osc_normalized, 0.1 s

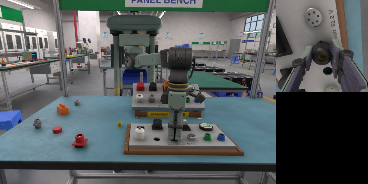R 893 149 54, 0 0 -100, 97 -24 0, 31. Base. Camera 1429 16 336, -97 1 -26, 1 100 1

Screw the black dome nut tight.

[0.000, 0.000, 0.000, 0.000, 0.000, -0.307, 0.51, 0.000, 0.000, 0.000]
